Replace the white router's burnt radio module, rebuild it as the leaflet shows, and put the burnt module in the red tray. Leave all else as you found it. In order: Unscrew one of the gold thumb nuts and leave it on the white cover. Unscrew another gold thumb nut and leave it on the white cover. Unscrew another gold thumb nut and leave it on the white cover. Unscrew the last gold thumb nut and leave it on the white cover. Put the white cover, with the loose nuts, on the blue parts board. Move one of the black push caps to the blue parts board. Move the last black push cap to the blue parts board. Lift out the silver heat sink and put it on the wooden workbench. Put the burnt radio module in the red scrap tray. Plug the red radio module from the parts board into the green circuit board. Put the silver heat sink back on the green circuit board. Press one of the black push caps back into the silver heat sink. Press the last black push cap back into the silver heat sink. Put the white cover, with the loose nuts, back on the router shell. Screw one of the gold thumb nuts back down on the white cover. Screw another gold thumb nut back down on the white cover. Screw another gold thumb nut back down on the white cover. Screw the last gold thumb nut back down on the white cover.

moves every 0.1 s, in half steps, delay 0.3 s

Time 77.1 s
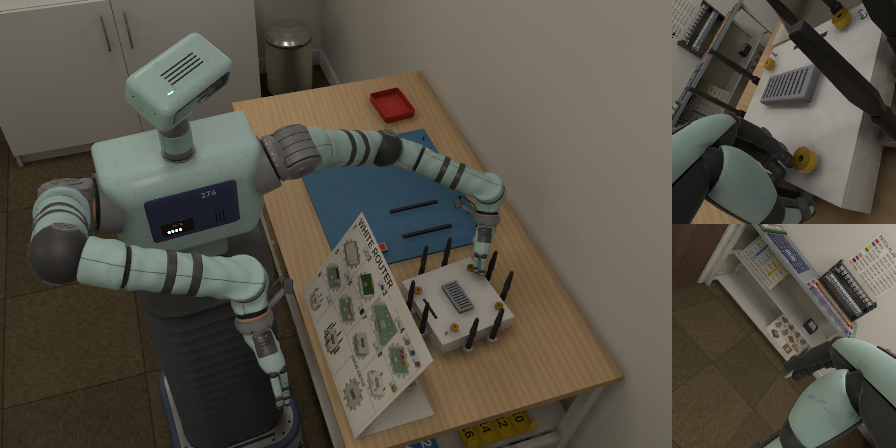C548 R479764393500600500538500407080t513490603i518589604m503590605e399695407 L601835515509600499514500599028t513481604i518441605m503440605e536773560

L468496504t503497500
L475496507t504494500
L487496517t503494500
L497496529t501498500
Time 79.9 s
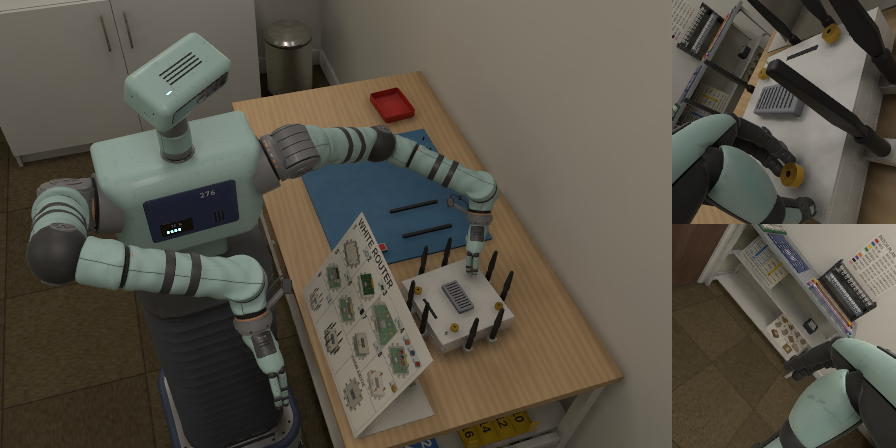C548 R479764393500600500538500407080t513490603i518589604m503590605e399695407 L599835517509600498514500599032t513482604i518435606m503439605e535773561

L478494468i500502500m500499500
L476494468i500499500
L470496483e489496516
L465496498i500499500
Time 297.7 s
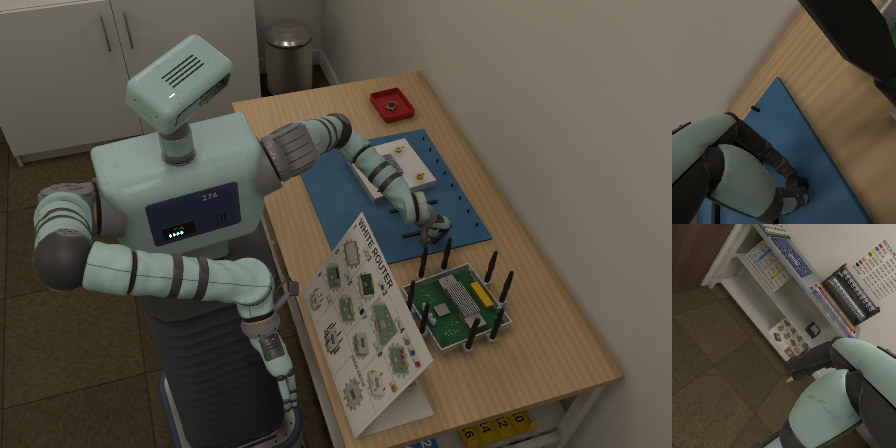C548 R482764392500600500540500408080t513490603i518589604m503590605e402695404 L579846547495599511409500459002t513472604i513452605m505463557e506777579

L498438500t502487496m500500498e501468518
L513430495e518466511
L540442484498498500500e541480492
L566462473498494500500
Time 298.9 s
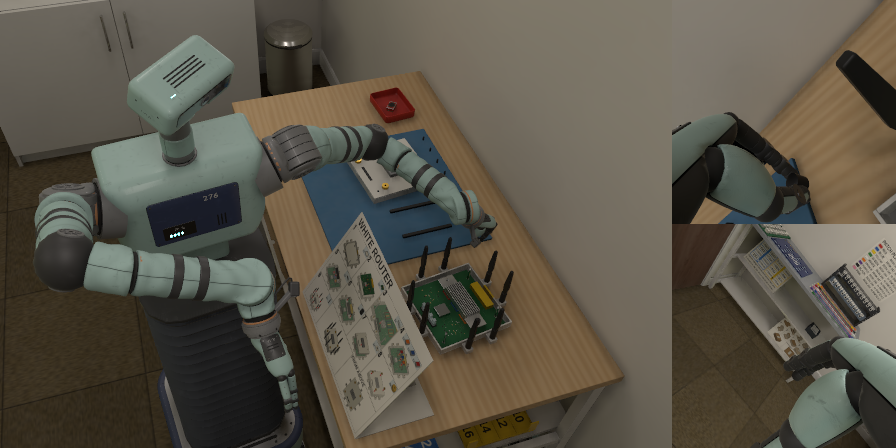C548 R483764392500600500540500408080t513490603i518589604m503590605e402695404 L605829529494599510413499451002t514472604i513452605m506463553e531777562

L419498448500494500500e483536483
L438506461
L463518476500498502500
L482520489
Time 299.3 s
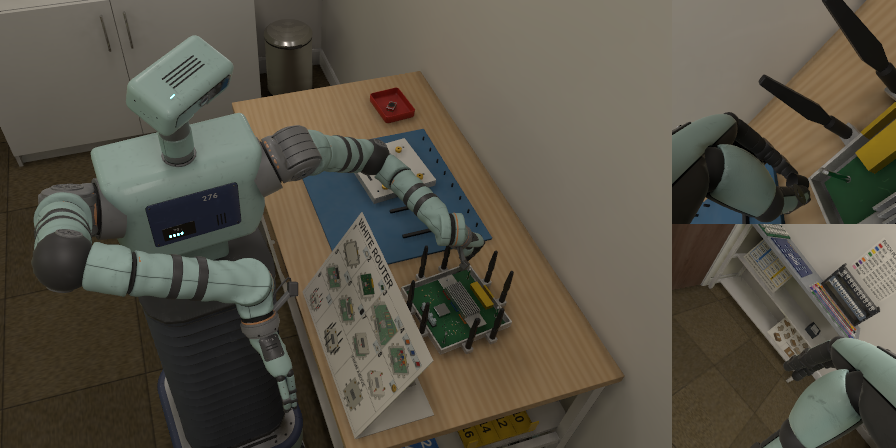C548 R482764392500600500540500408080t513490603i518589604m503590605e402695404 L589829514495599510416501446002t514472604i513452605m506463553e528784558

hold
hold
hold
L494508503502498498500
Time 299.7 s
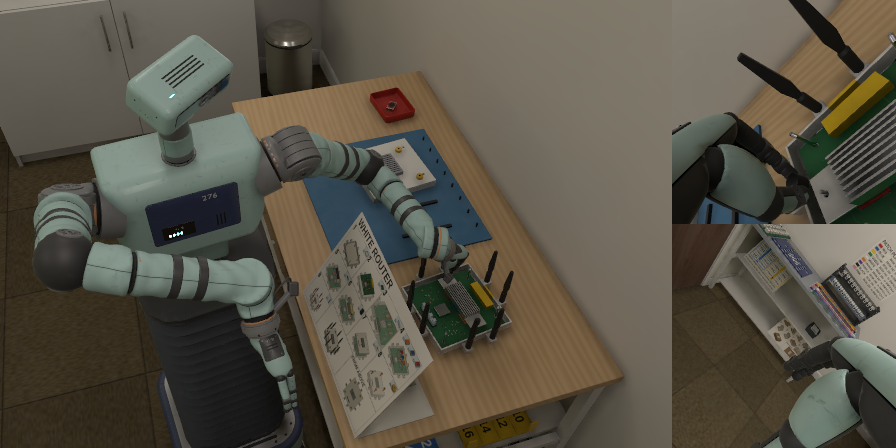C548 R483764392500600500540500408080t513490603i518589604m503590605e402695404 L583833509494599510417501445002t514472604i513452605m506463553e526788557

L494520503505498493500
L496524501505500493500
L496524501503500495500
L496518501
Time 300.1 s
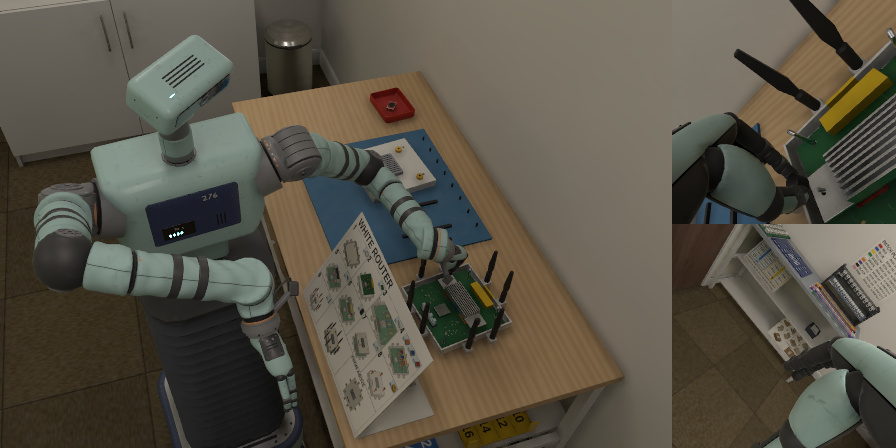C548 R482764392500600500540500408080t513490603i518589604m503590605e402695404 L582834510495599511417502444002t514472604i513452605m506463553e526788556

L498508502
L498502500
hold
hold
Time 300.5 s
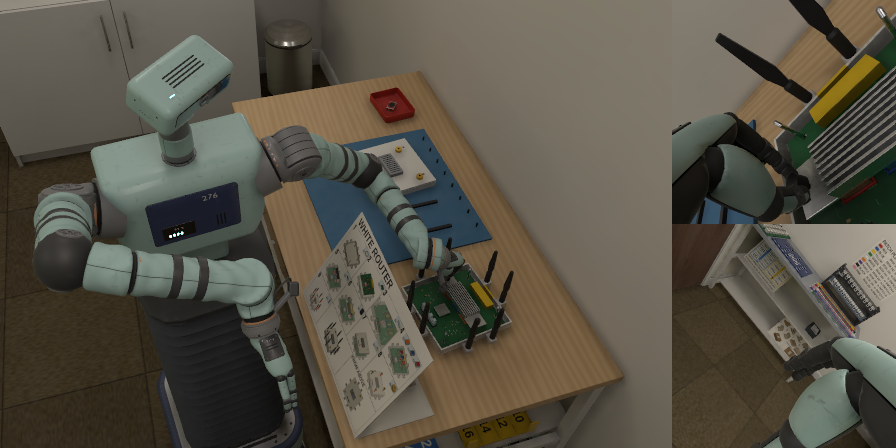C548 R483764392500600500540500408080t513490603i518589604m503590605e402695404 L582840510498599513417506444002t514472604i513452605m506463553e525789556

hold
Lt500493498i501507498
Lt500499500i500501500
Lt500501500i500499500
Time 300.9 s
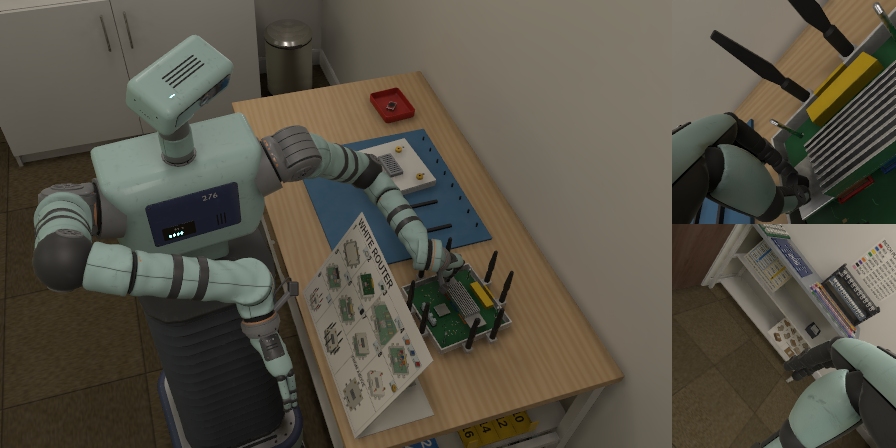C548 R482764392500600500540500408080t513490603i518589604m503590605e402695404 L582840510498599513417506444002t514472604i513452605m506463553e525790555

Lt500502500i500499500
Lt500502500i500498500
Lt500503500i500498500
Lt500507500i500492500m500500502
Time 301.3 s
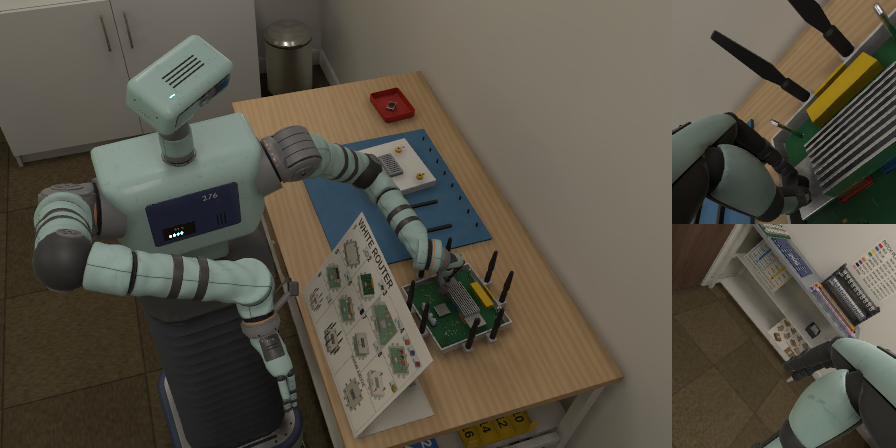C548 R482764392500600500540500408080t513490603i518589604m503590605e402695404 L582840510498599513417506444004t514473605i513450606m506463553e525790555

Lt499505500m500501506
hold
Lm500500503
Lm500500504
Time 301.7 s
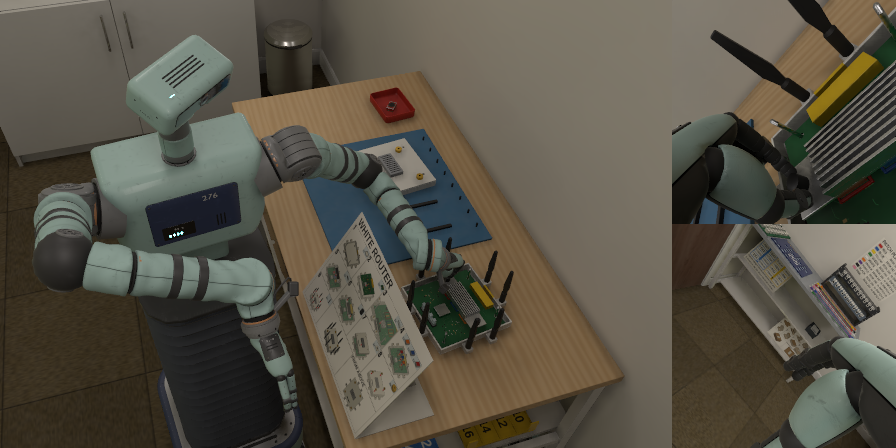C548 R482764392500600500540500408080t513490603i518589604m503590605e402695404 L582840510498599513417506444011t514478605i513445606m506463554e525790555

hold
L498490502m500500502
L498478500498500502500m500499501
L500472500497500505500
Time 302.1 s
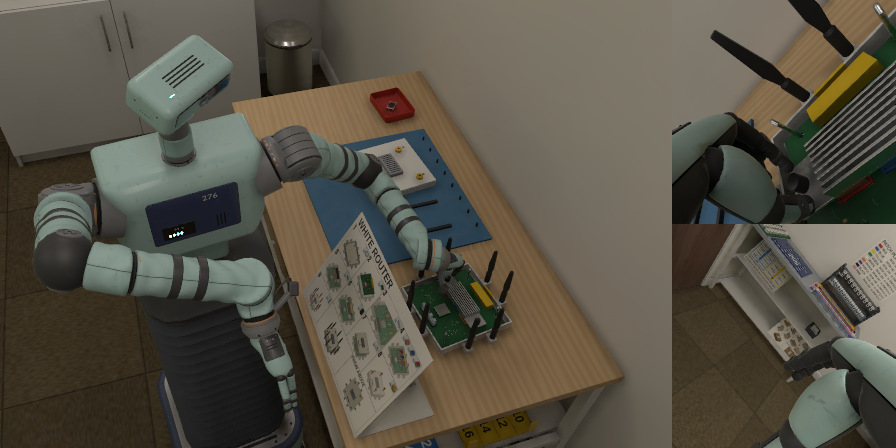C548 R482764392500600500540500408080t513490603i518589604m503590605e402695404 L582840510498599513417506444015t513480605i513441606m506464561e525790555

L500472500495500507500e509490502
L500478500495500505500
hold
L498494500
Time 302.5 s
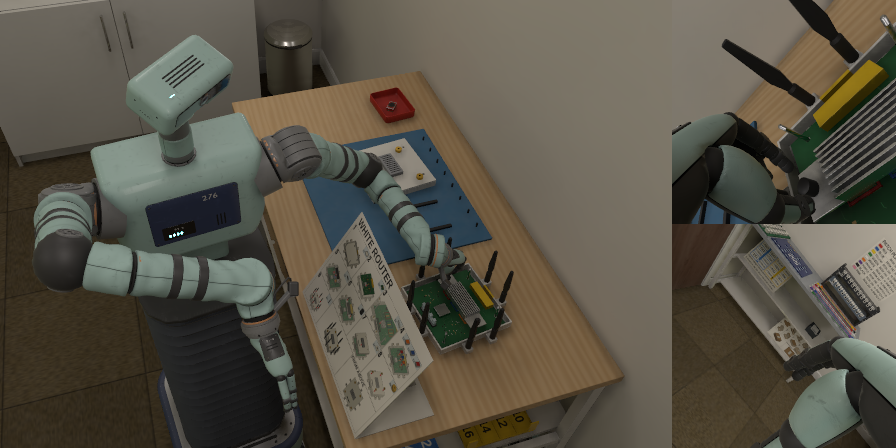C548 R482764392500600500540500408080t513490603i518589604m503590605e402695404 L583835510494599510417501444015t513480605i513441606m506463562e526788556

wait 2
Lt500495500i500507500
hold
Lt500495500i500507500
Lt500495500i501507500
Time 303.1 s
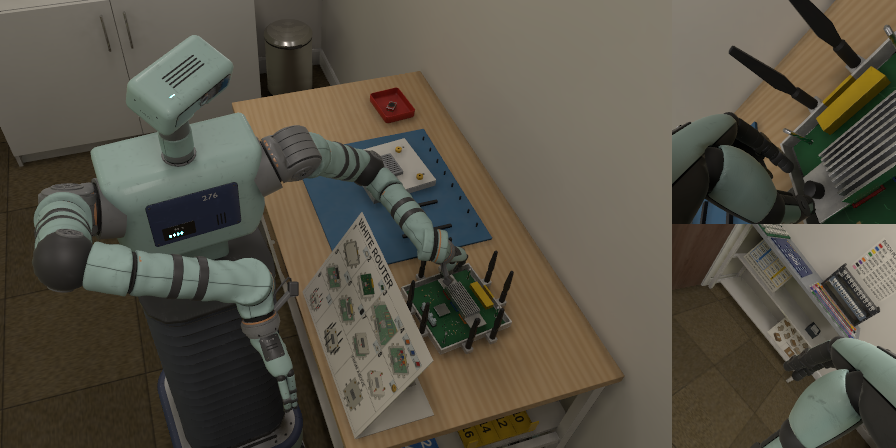C548 R482764392500600500540500408080t513490603i518589604m503590605e402695404 L583834509494599509417500444015t513480605i513441606m506463562e526788556

Lt500495500i501507500
Lt500495500i501508499
Lt500495500i501507499
Lt500495500i500504499
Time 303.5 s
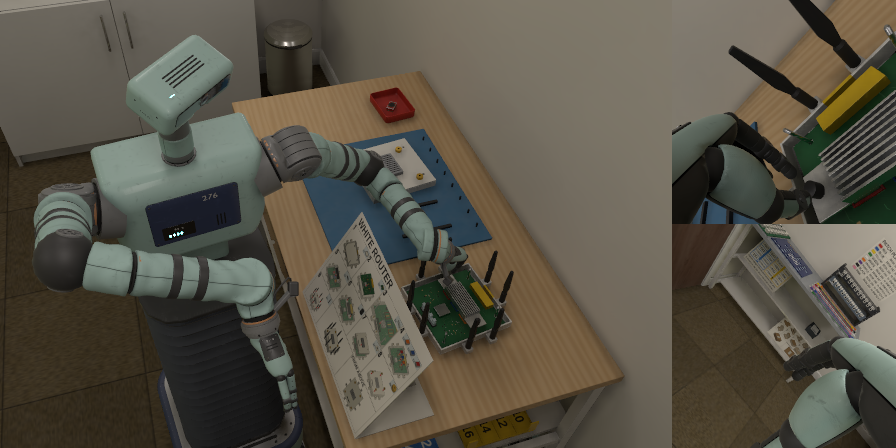C548 R482764392500600500540500408080t513490603i518589604m503590605e402695404 L583834510494599509417500444004t513473605i514450606m506463562e526788556

L498500500500500502500t500495500
L498508500t500495500
L498514500t500495498i501504499
L496516501t500496499i500501500m500500499
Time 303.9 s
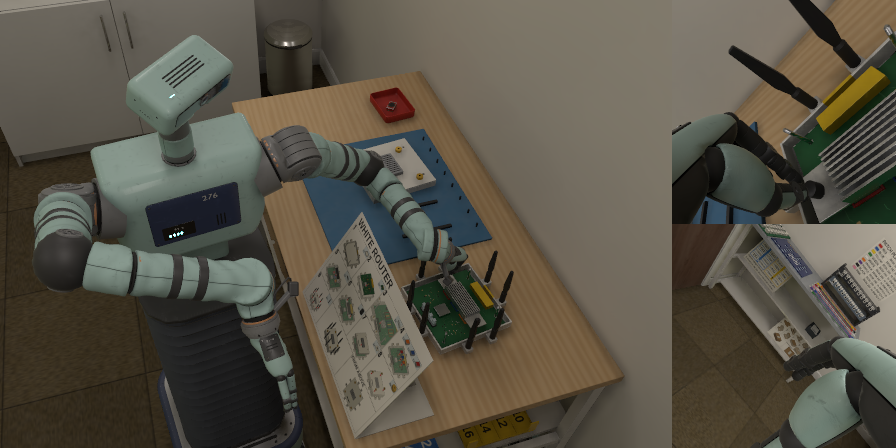C548 R482764392500600500540500408080t513490603i518589604m503590605e402695404 L583835510493599510417500444000t513468605i514458605m506463562e527788556

L496514501
L496512501500500500500t501491497i502509496
L496514503t501490497i502510496m500500498
Lt501491497m500500497
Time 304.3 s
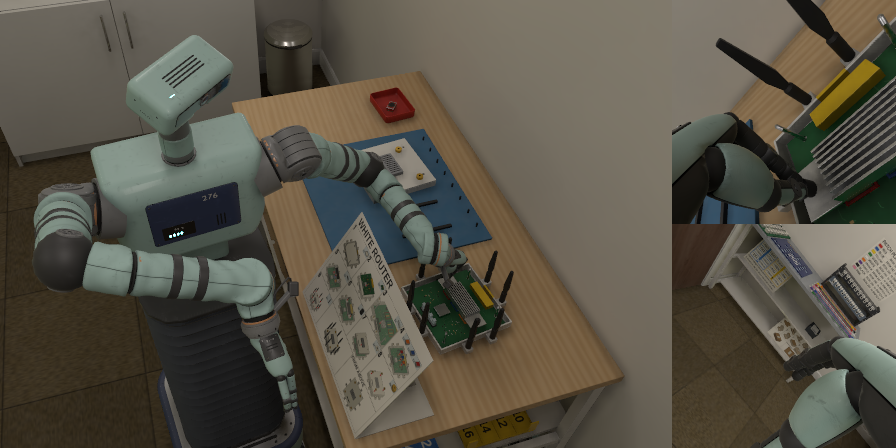C548 R482764392500600500540500408080t513490603i518589604m503590605e402695404 L583838509493599510417500444000t513467605i514458605m506463561e526789556

L496508501
L496498501
L496488501t501491497
L496478501t501490496i501511495m500500499
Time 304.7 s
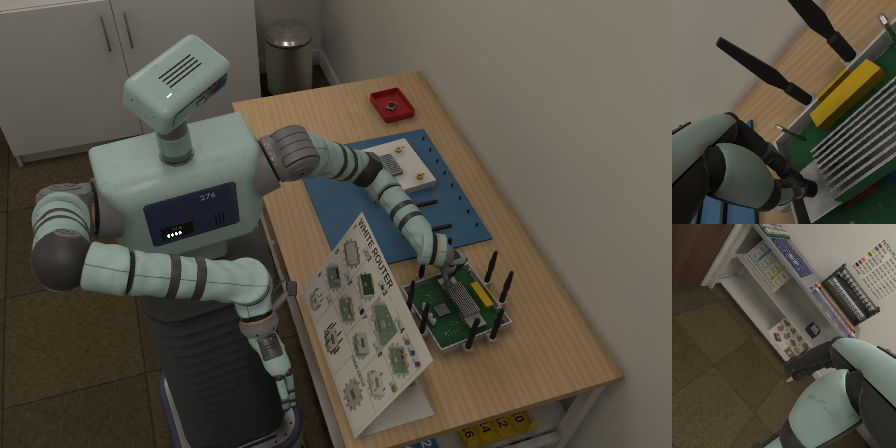C548 R482764392500600500540500408080t513490603i518589604m503590605e403695404 L583837510494599510417501444000t513466605i515458605m506463559e526789555

L496476503t501489496i500510496m500500498
Lt501488496i500510496
Lt502487495i501512495m500500498
Lt502486495m500500498
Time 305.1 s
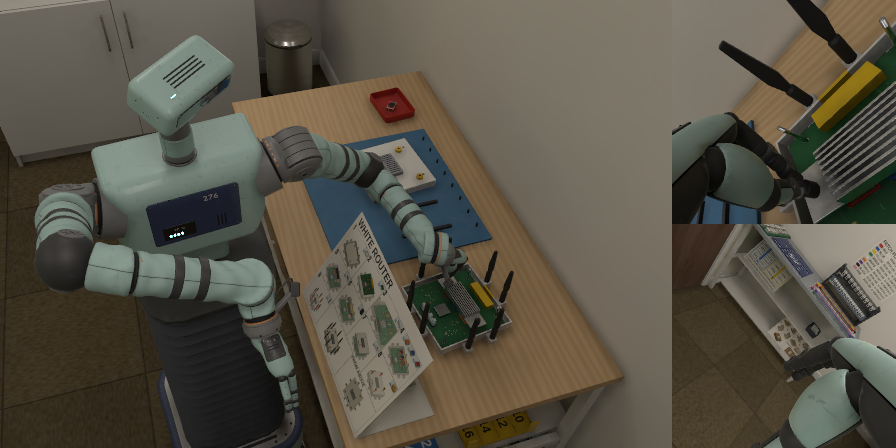C548 R483764392500600500540500408080t513490603i518589604m503590605e402695404 L583835510493599510417500444000t512466604i515459605m506463558e526788556

Lt502488496i501510496
Lt502489496
Lt502495498i499504498m500499498
Lt502498499i501501500m500500501
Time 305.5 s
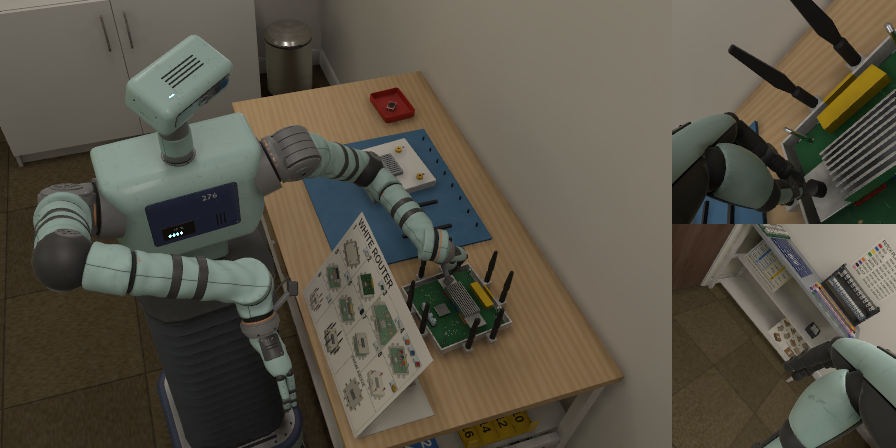C548 R482764392500600500540500408080t513490603i518589604m503590605e402695404 L583834510493599510417500444000t511465604i516459605m506463555e526788556

Lt502496499i501503499m500500502
hold
L498492500m500500502
L498488500
